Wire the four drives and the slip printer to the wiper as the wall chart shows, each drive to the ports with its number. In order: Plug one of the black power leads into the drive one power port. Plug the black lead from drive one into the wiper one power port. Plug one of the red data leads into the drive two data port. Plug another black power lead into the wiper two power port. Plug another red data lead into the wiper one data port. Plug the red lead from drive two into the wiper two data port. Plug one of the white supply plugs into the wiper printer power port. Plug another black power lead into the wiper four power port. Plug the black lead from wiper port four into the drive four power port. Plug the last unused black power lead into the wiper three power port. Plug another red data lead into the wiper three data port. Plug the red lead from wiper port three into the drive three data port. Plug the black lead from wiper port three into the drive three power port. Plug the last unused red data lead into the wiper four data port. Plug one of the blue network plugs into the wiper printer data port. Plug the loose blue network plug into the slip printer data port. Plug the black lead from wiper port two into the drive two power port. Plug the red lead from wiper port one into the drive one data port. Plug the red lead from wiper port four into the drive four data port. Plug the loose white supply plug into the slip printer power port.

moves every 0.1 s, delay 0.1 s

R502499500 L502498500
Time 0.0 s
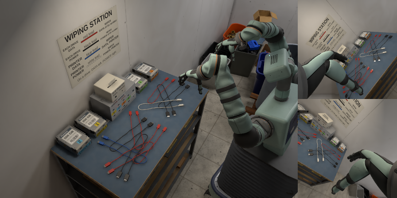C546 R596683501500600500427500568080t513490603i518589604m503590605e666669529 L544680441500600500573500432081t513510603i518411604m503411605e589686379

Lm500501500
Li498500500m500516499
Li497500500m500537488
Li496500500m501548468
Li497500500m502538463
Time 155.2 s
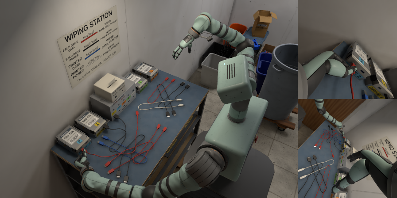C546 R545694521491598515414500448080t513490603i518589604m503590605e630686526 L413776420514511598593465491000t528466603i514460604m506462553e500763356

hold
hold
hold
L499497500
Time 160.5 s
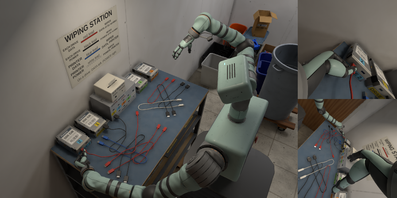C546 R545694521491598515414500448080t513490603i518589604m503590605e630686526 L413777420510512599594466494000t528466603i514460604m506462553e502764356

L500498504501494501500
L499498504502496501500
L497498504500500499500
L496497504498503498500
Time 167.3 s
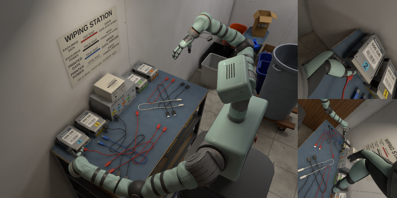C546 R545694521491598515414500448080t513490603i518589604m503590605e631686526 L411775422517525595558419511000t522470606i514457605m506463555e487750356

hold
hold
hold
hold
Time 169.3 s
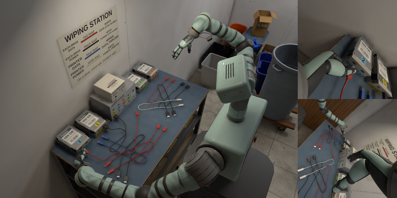C546 R545694521491598515414500448080t513490603i518589604m503590605e631686526 L413776420521518596585448491000t524467605i514456606m506463554e495759353

L501500499507505515500
L502499499506504515500i504519492
L502499499504502509500t491483494
hold
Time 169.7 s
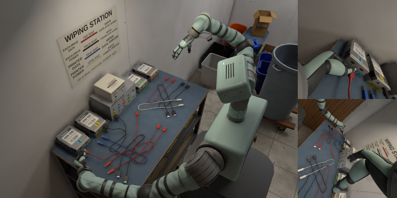C546 R545694521491598515414500448080t513490603i518589604m503590605e631686526 L414776420524514596592466482000t527465605i514457605m506462553e497760355

L500498499500500501500
L500498499
hold
L501498500500500499500
L499498500500502496500
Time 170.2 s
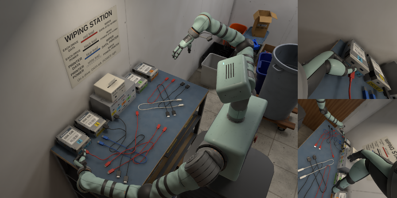C546 R545694521491598515414500448080t513490603i518589604m503590605e631686526 L414776420524514596592466482000t527466605i514458605m506462553e496760356

L498499500500504492500
L497500500499505491500
L497499500499505491500
L497498501499505491500
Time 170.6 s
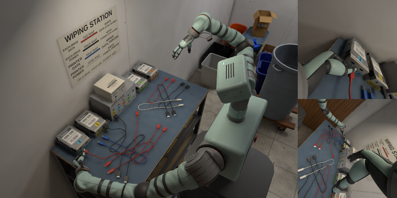C546 R545694521491598515414500448080t513490603i518589604m503590605e631686526 L412776421531511594587456477000t527466605i514458605m506462553e490754357

L497498501499504491500
L499498500499503495500
hold
hold
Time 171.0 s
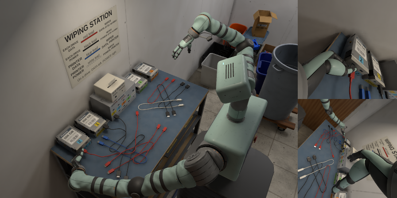C546 R545694521491598515414500448080t513490603i518589604m503590605e631686526 L411776421537509592580447473000t527466605i514458605m506462553e486749359

hold
L501499500499494498500
L500499502499490497500
L501498502500493498500
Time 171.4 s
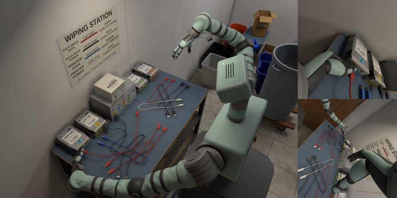C546 R545694521491598515414500448080t513490603i518589604m503590605e631686526 L411776421532509594581445478000t527466605i514458605m506462553e489752357

L501498501500496499500
L500498502500497500500
L500498502501497500500
L500499501501497500500
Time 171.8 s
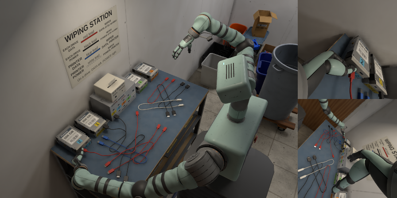C546 R545694521491598515414500448080t513490603i518589604m503590605e631686526 L411776422525509596582444484000t527466605i514458605m506462553e491754357

L499498501500496501500
L498498501500495500500
L498498501500494500500
L498498501500494500500t491481493i503516493
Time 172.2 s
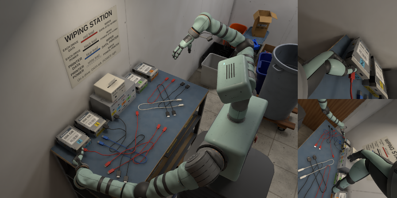C546 R545694521491598515414500448080t513490603i518589604m503590605e631686526 L411776422519509598582445489000t527467605i514459605m506462553e493757356

L497498500501495500500
hold
L497497500500499500500
hold
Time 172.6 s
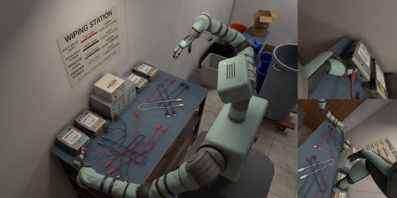C546 R545694521491598515414500448080t513490603i518589604m503590605e631686526 L411776423514509599583445493000t527468605i514459605m506462553e495758356

Li503514494
L498497499
L501497497
L505497494
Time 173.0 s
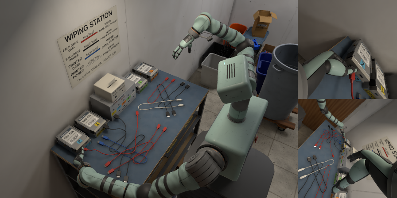C546 R545694521491598515414500448080t513490603i518589604m503590605e631686526 L411776423513509599583445494000t527468605i514459605m506462553e495759355

L508497492
L510497492499500501500e508507495
L510496494493501502500e505504494
L508494497486502503500e499499492
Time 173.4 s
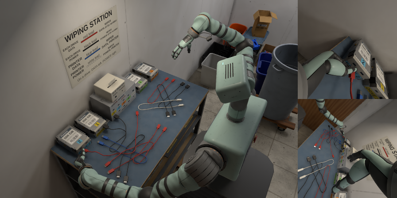C546 R545694521491598515414500448080t513490603i518589604m503590605e631686526 L414776420513511598584445495000t527466605i514458605m506462553e499762352

L506494499482502504500
L506495499481503505500
L505495499481503505500
L505495499482502505500
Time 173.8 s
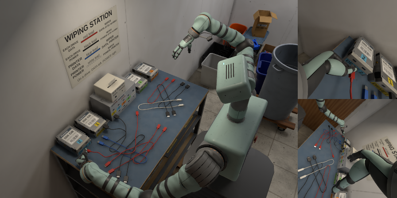C546 R545694521491598515414500448080t513490603i518589604m503590605e631686526 L416775419515538591587451507000t527466605i514458605m506462553e496759348

L505495499482502505500
L505496499481502505500
L505496500481502505500
L505496500481503506500
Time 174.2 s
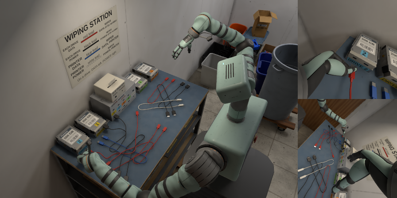C546 R545694521491598515414500448080t513490603i518589604m503590605e631686526 L419775419512566574591463518000t528466605i514458605m506462553e493757348

L504497500481503506500
L504498500482502505500
L504499500482502506500
L504500500482502506500
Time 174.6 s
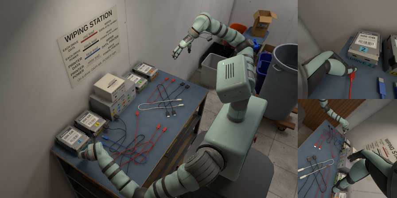C546 R545694521491598515414500448080t513490603i518589604m503590605e631686526 L420775418508583554594476522000t528466605i514458605m506462553e490754350

L504500500482502506500
L504501500481503506500
L503502500481503507500
L502503500482502507500
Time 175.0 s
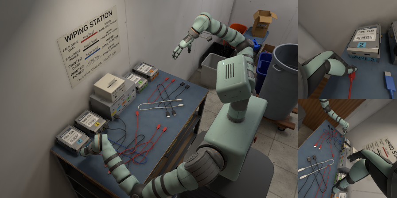C546 R545694521491598515414500448080t513490603i518589604m503590605e631686526 L421776418501596528597492523000t528466605i514458605m506462553e489752354

L502503500482502507500
L502504499483502507500
L501508498488501505500
L501511496493501502500
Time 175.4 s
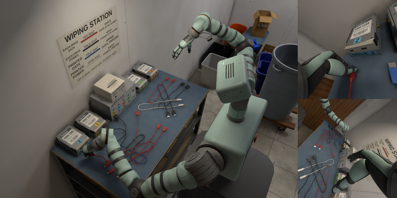C546 R545694521491598515414500448080t513490603i518589604m503590605e631686526 L421779417490599503598509520000t528466605i514458605m506462553e488752358

L501507497
hold
hold
hold
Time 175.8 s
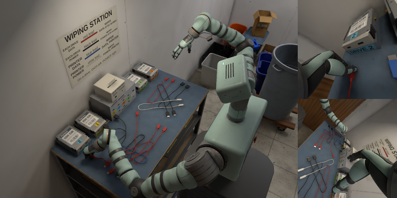C546 R545694521491598515414500448080t513490603i518589604m503590605e631686526 L421782416489599499598511519000t528466605i514458605m506462553e489752358

Lt495491498i502508497
L500498499t500501500i500500501
Li500499500
Lt499502500i499499500
Lt498502500i499498500
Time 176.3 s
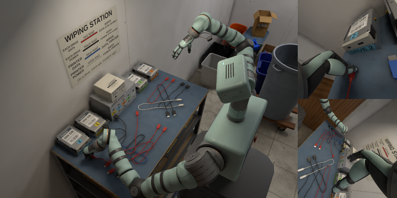C546 R545694521491598515414500448080t513490603i518589604m503590605e631686526 L421781416490599499598510519000t529468605i514457605m506462553e489752358

Lt498502500i499497501
Lt495507500i499489500m500501503
Lt491514499i498480498m500502506
Lt484516498i499481497m500502506
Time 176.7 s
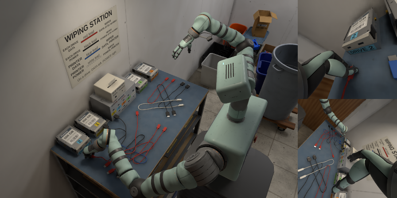C546 R545694521491598515414500448080t513490603i518589604m503590605e631686526 L421781416490599499598510519006t525474605i513450605m506463556e489752358

L501496498t486511499i500490500
L502487498t489505500i500498501m500500504
L504478497501499501500t497498501
L509480495506494502500
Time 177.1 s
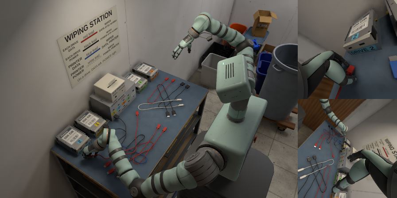C546 R545694521491598515414500448080t513490603i518589604m503590605e631686526 L421778416489599499598511519021t511485604i513439605m506464560e489752358

L513488493511489502500t502497500i500501500e509510496
L513494492514486503500t501498500
L512497493515485504500
L510498494515485505500
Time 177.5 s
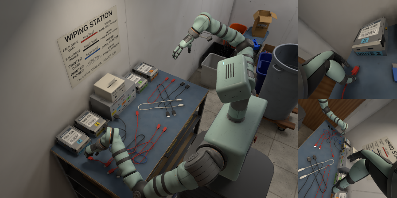C546 R545694521491598515414500448080t513490603i518589604m503590605e631686526 L426773414484598515592509538017t512481604i513440605m506464562e494758356

L510498494514485505500
L510498494514485506500
L510499495514485508500
L510499495513485509500e516511497
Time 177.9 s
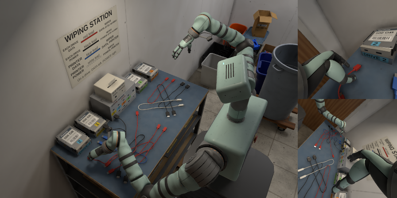C546 R545694521491598515414500448080t513490603i518589604m503590605e631686526 L430773412470590531580506559017t513481604i513440605m506464562e503765355

L511499494513485509500
L511499495512485510500
L512499495511485511500
L513498495511486511500
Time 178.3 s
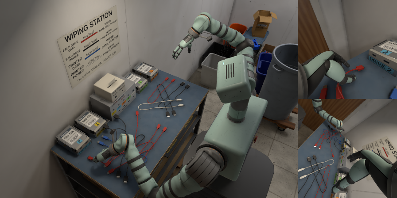C546 R545694521491598515414500448080t513490603i518589604m503590605e631686526 L434772410450577539564503577017t513481604i513440605m506464562e511770355

L512498495509488510500e523511508
L508498496505492506500
L503499498
hold
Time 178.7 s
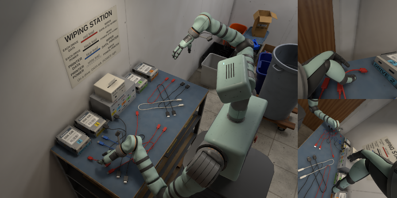C546 R545694521491598515414500448080t513490603i518589604m503590605e631686526 L438771409436567538551500586016t513481604i513440605m506464562e518773357

hold
hold
hold
L490500502496501493500
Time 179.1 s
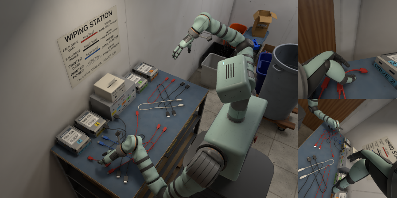C546 R545694521491598515414500448080t513490603i518589604m503590605e631686526 L437772409437568537551501586016t513481604i513440605m506464562e518773357

L479501506491501485500
L474502508488501480500
L473503508488501479500
L477508508491501485500e474478523
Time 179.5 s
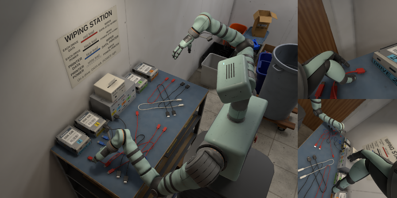C546 R545694521491598515414500448080t513490603i518589604m503590605e631686526 L427774412457587526553500585017t513481604i513440605m506464562e507766372

L481513506495501493500
L489515501
L497513499
L500507498501500500500
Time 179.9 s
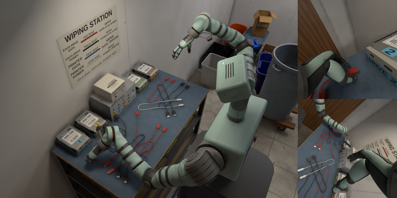C546 R545694521491598515414500448080t513490603i518589604m503590605e631686526 L422781414463590522553501585017t513481604i513440605m506464562e502762373

hold
hold
L500499499
Lt500498500i500502500
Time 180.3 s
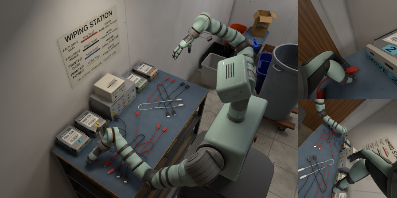C546 R545694521491598515414500448080t513490603i518589604m503590605e631686526 L422781414463590523553500585016t513481604i513440605m506464562e502762373

Lt500492500i500508500
Lt500497500i500504500
Lt501492498i501508498m500500499
Lt500498500i500503500m500500501
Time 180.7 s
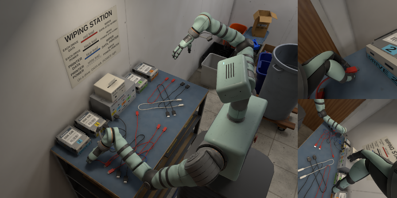C546 R545694521491598515414500448080t513490603i518589604m503590605e631686526 L422781414463590523553500585009t513476604i513446605m506464562e502762373

Lt500497500i500503500
Lt500501500i500499500
Lt501492497i502508497m500500498
Lt502484494i503515494
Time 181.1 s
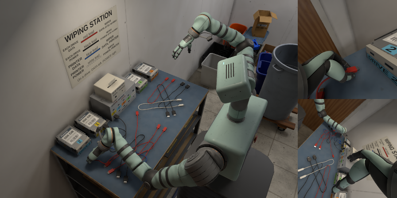C546 R545694521491598515414500448080t513490603i518589604m503590605e631686526 L422781414463590523553500585005t513473603i514449604m506464562e502762373

Lt502482493i503517493m500500497
Li502517493m500500497
hold
Lm500500497
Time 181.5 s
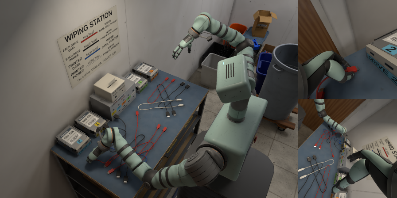C546 R545694521491598515414500448080t513490603i518589604m503590605e631686526 L422781414463590523553500585003t513472603i513449604m506464559e502762373

hold
hold
L500486499t502481493i504519492m500500497
L500474499501500502500t502480492i504520491
L501470500506500510500t502479492i504521491e500502493
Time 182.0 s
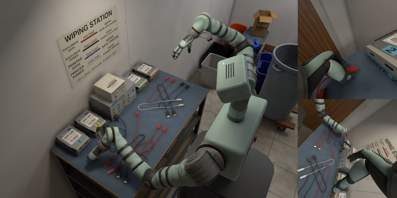C546 R545694521491598515414500448080t513490603i518589604m503590605e631686526 L422777414463590523553500585003t513472603i513449604m506464556e502761374

L500472501511500518500m500499498
L495485505512501521500
L491500510512501520500
L489513510508501514500
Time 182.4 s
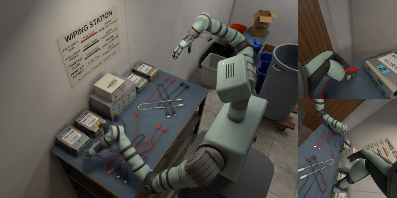C546 R545694521491598515414500448080t513490603i518589604m503590605e631686526 L420769416442573536554501584003t513472603i513449604m506463553e503764367

L490518507504501506500
L495512503
hold
hold
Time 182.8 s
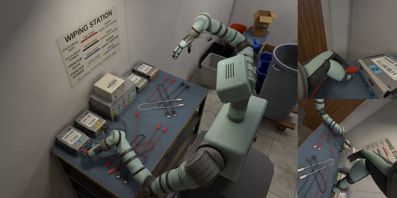C546 R545694521491598515414500448080t513490603i518589604m503590605e631686526 L416774420436566540554501584003t513472603i513450604m506463553e502764365

L500499498
hold
hold
L498499499501504501500e494497490
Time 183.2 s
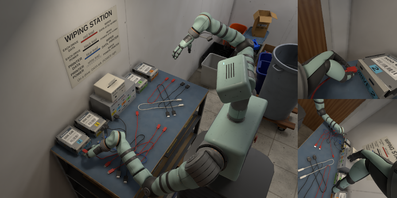C546 R545694521491598515414500448080t513490603i518589604m503590605e631686526 L416774419436566540554501584003t513472603i513450604m506463553e502764365

L495498499501508502500
L495498499501507501500
L496499500501504500500
L497499500
